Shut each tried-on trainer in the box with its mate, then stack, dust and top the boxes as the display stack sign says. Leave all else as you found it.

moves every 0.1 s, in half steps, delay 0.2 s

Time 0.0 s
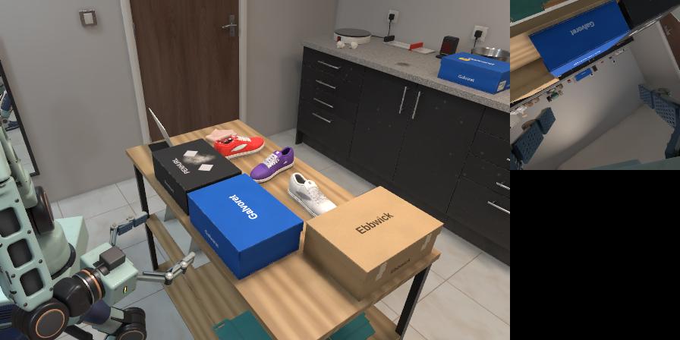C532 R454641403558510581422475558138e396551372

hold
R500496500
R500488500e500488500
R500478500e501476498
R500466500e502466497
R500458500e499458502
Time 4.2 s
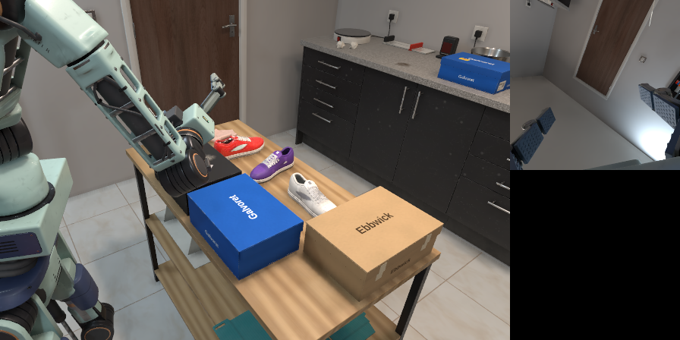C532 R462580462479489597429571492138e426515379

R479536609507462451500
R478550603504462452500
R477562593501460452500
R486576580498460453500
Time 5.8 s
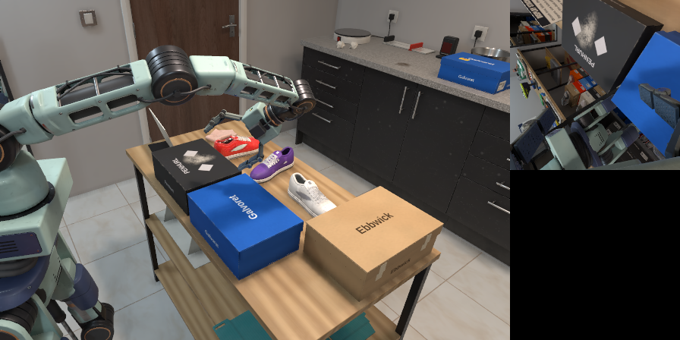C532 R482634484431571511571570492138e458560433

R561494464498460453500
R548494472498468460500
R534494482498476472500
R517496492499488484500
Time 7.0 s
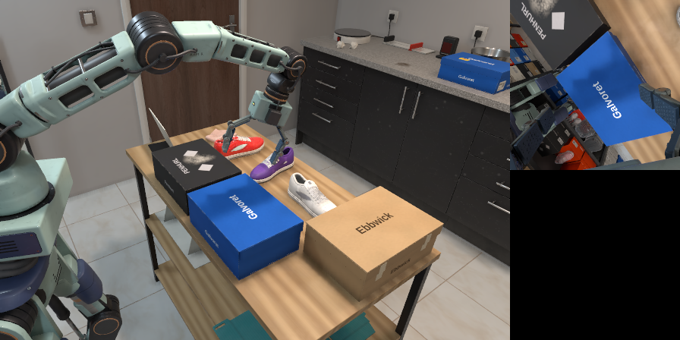C532 R497633476463593491590538522138e452545435

B501512555
B500514564
B500515566
B500514564
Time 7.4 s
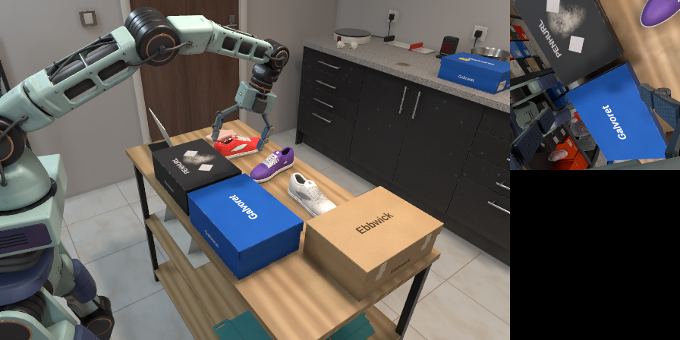C532 R483633500465593486586538535138e445545453

B501512557
B501510546
B500507531
B500503513
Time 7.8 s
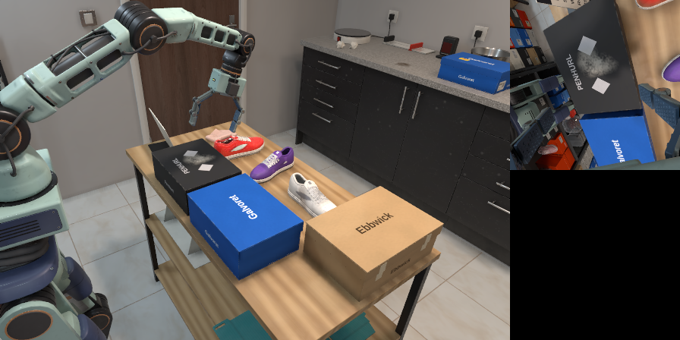C532 R464633524468593480578538549138e435545471

hold
hold
hold
hold
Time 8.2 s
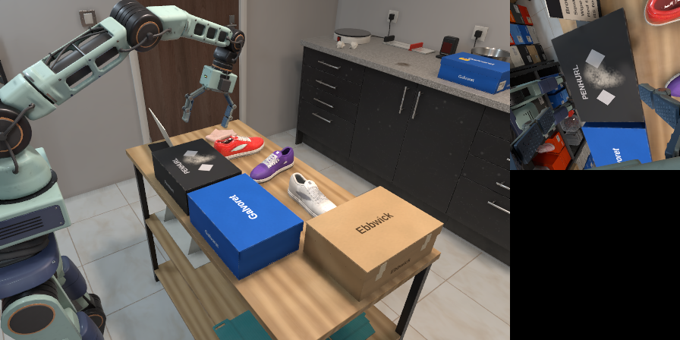C532 R462633527469593479577538551138e433545473

hold
hold
R503532507500498500500
R504564512
R503580514500498500500
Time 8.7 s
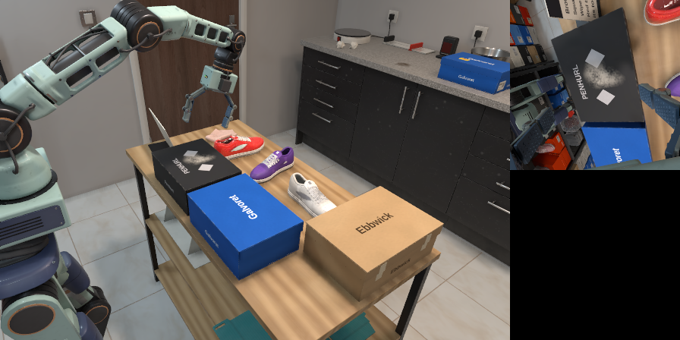C532 R461634527469593479577538551138e434547474

R502578511500498500500
R501574506
R501570503
R499556502500500500500
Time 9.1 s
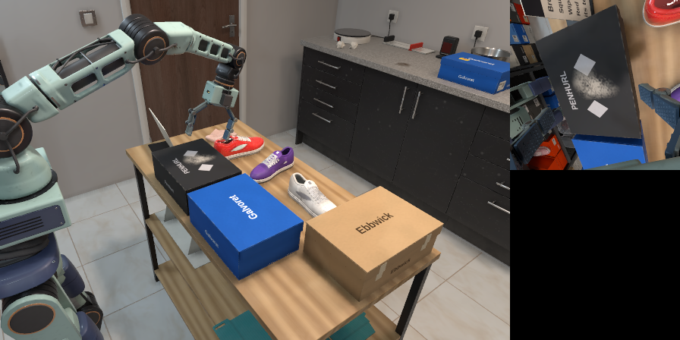C532 R462650530468592478576538552138e435558478

R500540500499500502500
R500522500
hold
hold
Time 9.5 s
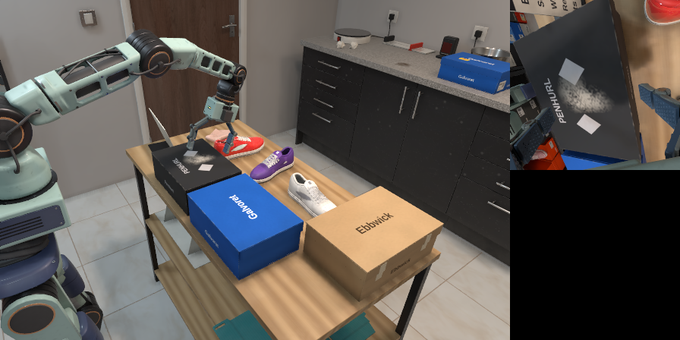C532 R462662530467592477576540552138e436565480

hold
R497524498
R495546494499500502500
R490544490
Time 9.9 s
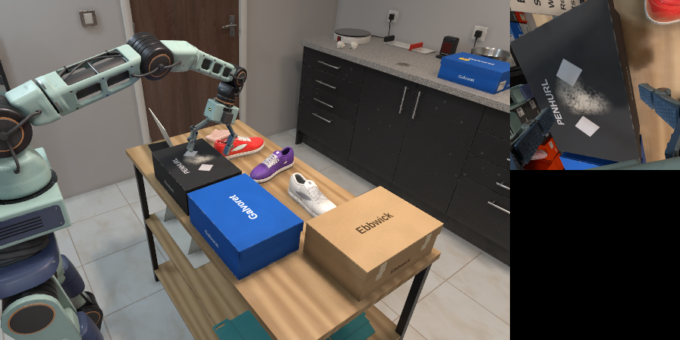C532 R462662530468592478576539552138e436565480

R485526490499500502500
R480512486
R482502488
R490478493
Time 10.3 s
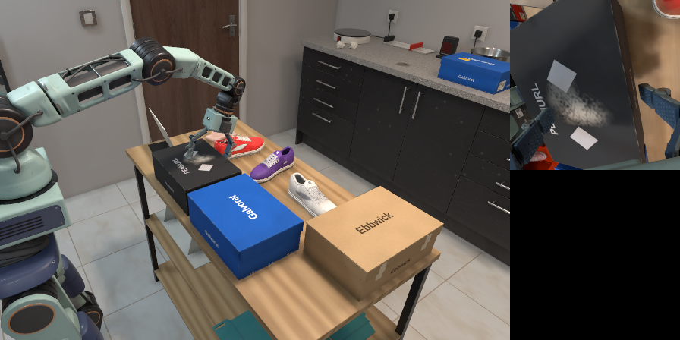C532 R459670528466591477575541552138e437566479

R495456497
R497436498501500498500
R493424495502500497500
R484412491502500497500
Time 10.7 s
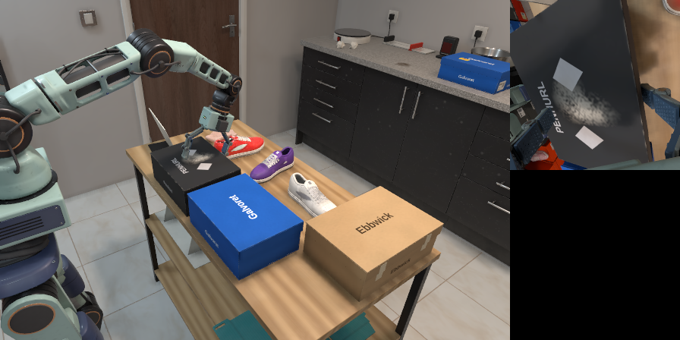C532 R457662526467592477576540552138e436558477

R476404486503500495500
R462404481505500493500
R448408477506500492500
R435418478506500492500
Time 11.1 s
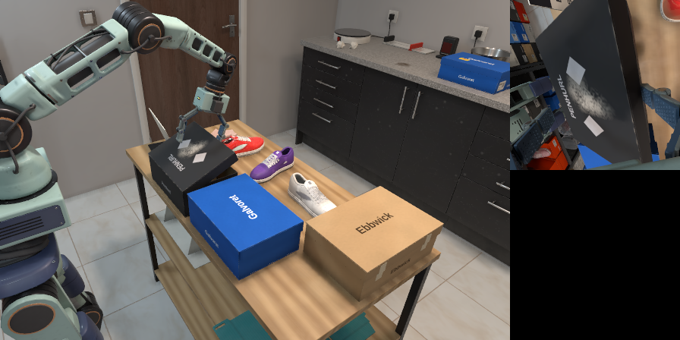C532 R453645524471593480577536553138e431538470

R425426478507500490500
R418440478507500490500
R409446477507498490500
R402458477507498490500
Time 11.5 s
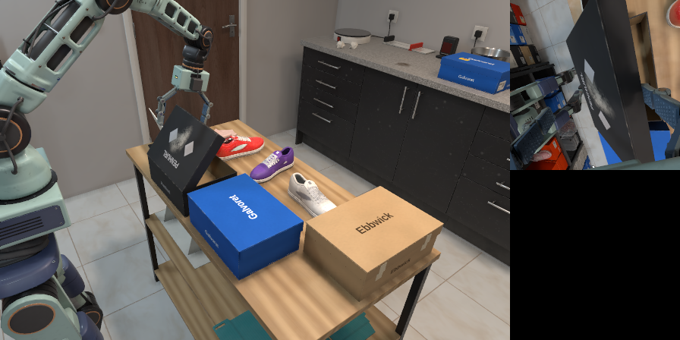C532 R439628519479597485580526555138e416516459

R399470477507500490500
R398482476506500492500
R398492476506500492500
R397502473507500490500
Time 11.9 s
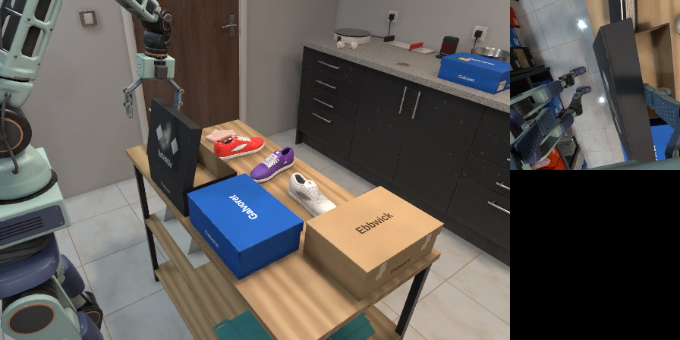C532 R418619514488599491581515556138e399503449

R403510472506500492500
R421512477505500496500
R445512484504500498500
R472506491
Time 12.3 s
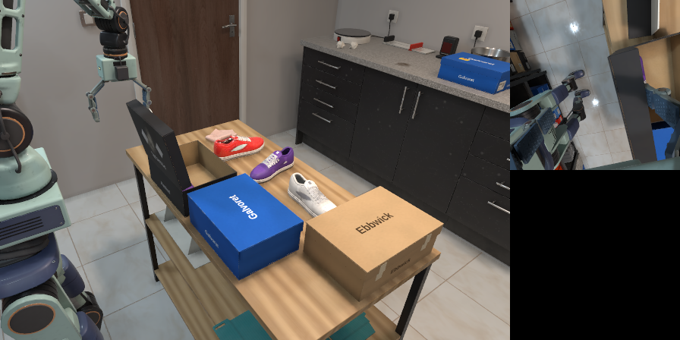C532 R396620508495600496582507557138e385497441

hold
R502500501
hold
hold
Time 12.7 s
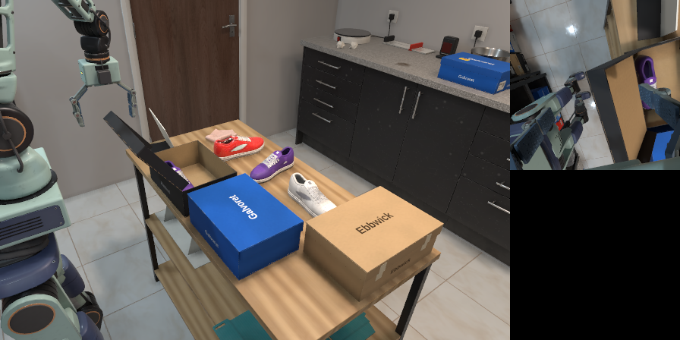C532 R391621506496600497582505557138e383497440

hold
hold
R536510510506512499466
R575522522511524498500
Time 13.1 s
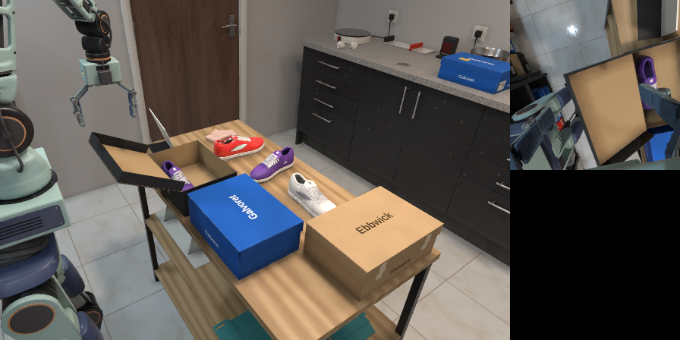C532 R391621506495600497582505557138e383497440

R597528528514532497500
R602530529515534496500
R601528526515534496500
R603528527515536496500
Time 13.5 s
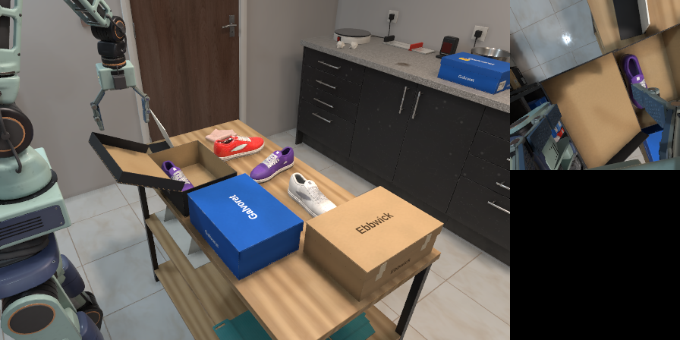C532 R409627512498600507592500538104e391499444

R604530528515536496500
R603530530516536494500
R603528527518534495500
R603528527518534495500
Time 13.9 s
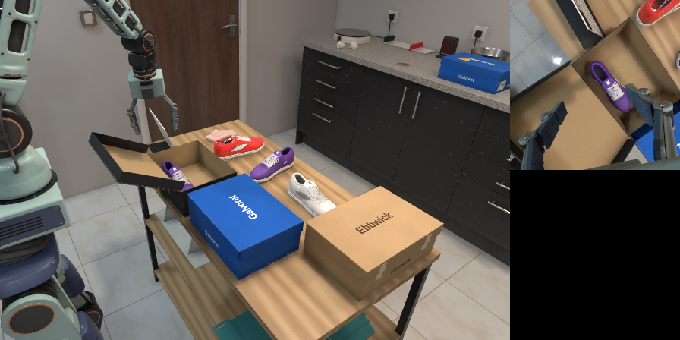C532 R429633517502599516599495515104e401504448

R604528528515536496500
R603528530515536496500
R602528529515534496500
R603528527518536495500
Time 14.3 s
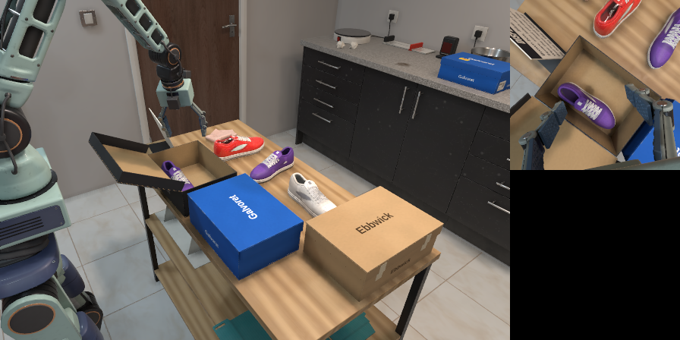C532 R451639523510596526599493488104e411511453

R602528529518536495500
R602528529516536494500
R603528530515534496500
R601528530515534496500
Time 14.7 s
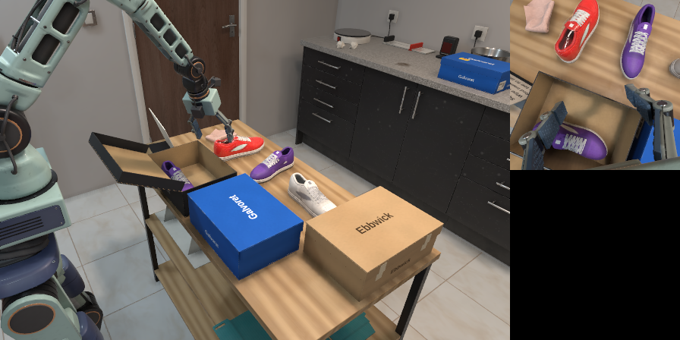C532 R476646530522592533591493458104e421520459

R602528529516536494500
R598530531516534494500
R591538531515528496500
R581548531511524498500
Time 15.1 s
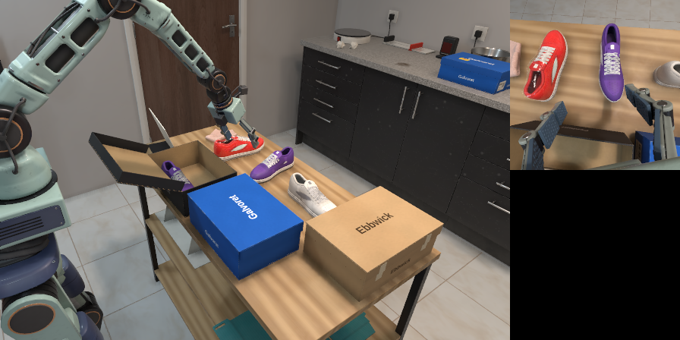C532 R496652535532588535579496438104e428532467

R563558531507516497500
R544560535504506498500
R528556529
R520546524
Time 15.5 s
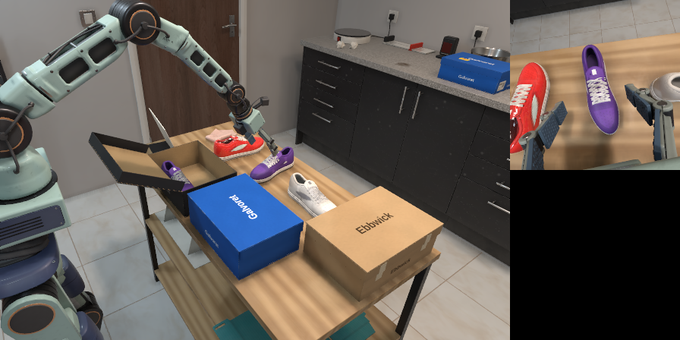C532 R513665542538585536568500427104e435549473

R510526514501500498500
hold
hold
hold
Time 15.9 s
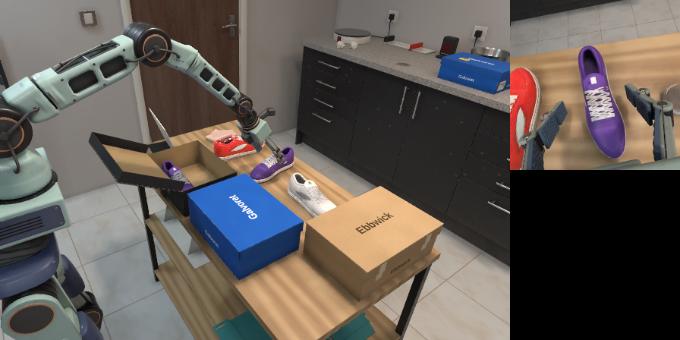C532 R516671545539585536568500427104e437557476

R505512506
R512524511
R515530510500498500500
R516528511
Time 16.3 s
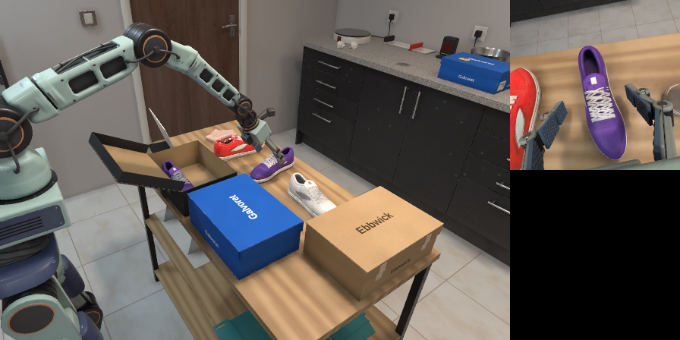C532 R517673546539585536568500427104e437560476

R515526510
R510524510500498500460
R507516505500498500460
R503506502501500498460
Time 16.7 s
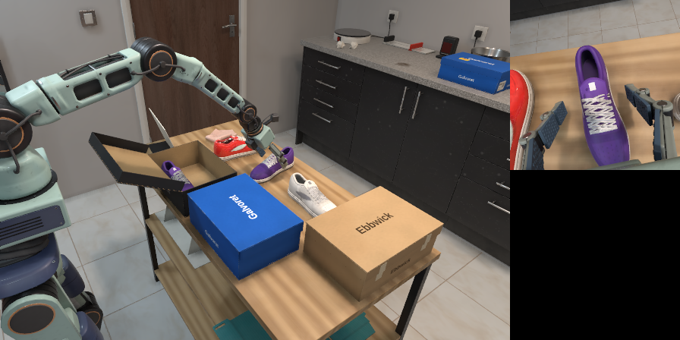C532 R520679548538585536569500428104e439568477

R502500501501500498460
R500500500500500500460
R500500500500500500460
R500502500500500500460
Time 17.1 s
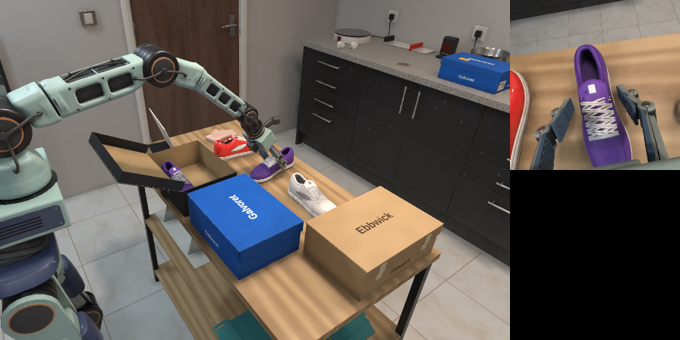C532 R521680549538585537569500428065e440569477

R500502500500500500490
R500502500500500500490
R500502500500500500490
R500502500500500500490
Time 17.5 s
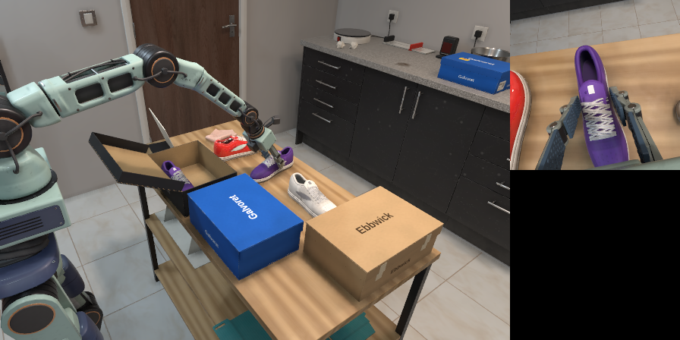C532 R521680549538585537569500428053e440569477

R500502500500500500490
hold
hold
hold
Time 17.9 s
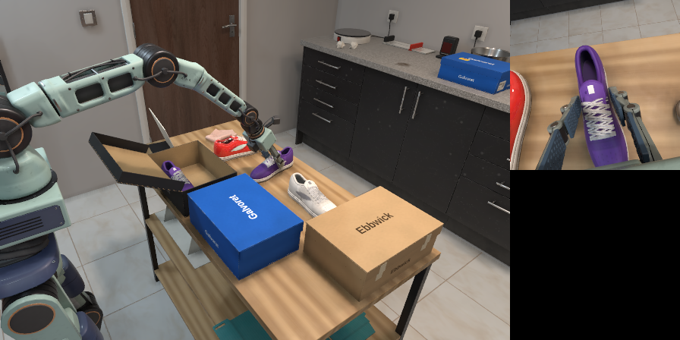C532 R521680549538585537570500428052e440569477

R500470500
R500436500
R502406501
R500404500
R500408500
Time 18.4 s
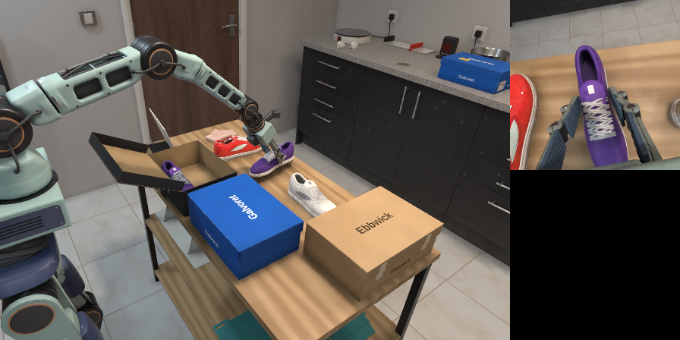C532 R521669549538585537569500428052e438560476

R500414500
R500430500
R499450502
R499476502
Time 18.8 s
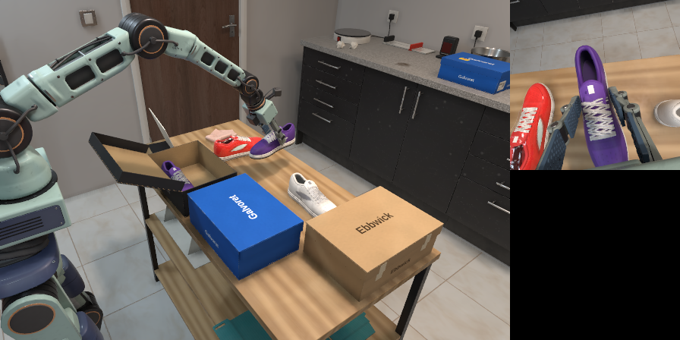C532 R521651549538585537569500428052e435549473

hold
hold
hold
R469500488500482500500
R437500479499462502500
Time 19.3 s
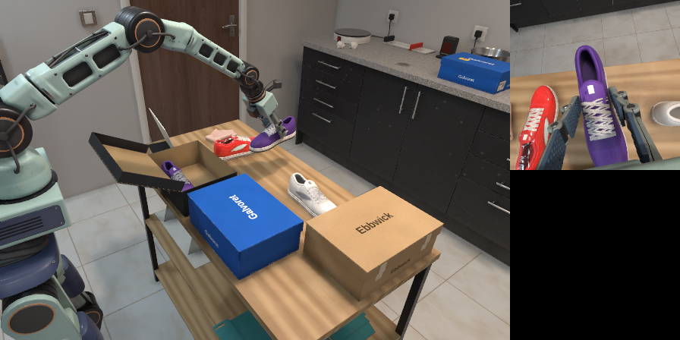C532 R521648549538585537570500428052e434547473

R422496473500452500500
R419496476499450502500
R417498477499448502500
R417498477499448502500
